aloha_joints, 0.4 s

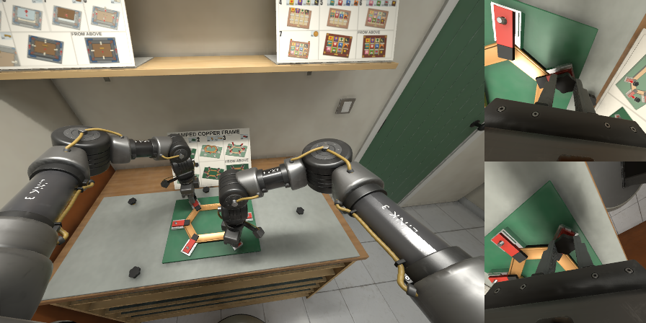R joints 86 -11 -110 92 -71 -4 -69, 404 59 68, 0 0 -100, -99 14 0, 30. L joints 89 30 -114 81 -65 3 67, 574 286 68, 0 1 -100, 96 26 0, 30. Torso joints 843. Base. Camera 134 9 688, 76 8 -65, 10 -99 0
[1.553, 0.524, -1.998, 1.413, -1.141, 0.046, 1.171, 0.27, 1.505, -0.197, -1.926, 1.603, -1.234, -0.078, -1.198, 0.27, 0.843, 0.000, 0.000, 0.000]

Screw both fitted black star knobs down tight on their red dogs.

[1.640, 0.484, -2.196, 1.449, -0.988, 0.122, 0.225, 0.21, 1.480, -0.191, -1.898, 1.590, -1.267, -0.094, -0.186, 0.21, 0.845, 0.000, 0.000, 0.000]
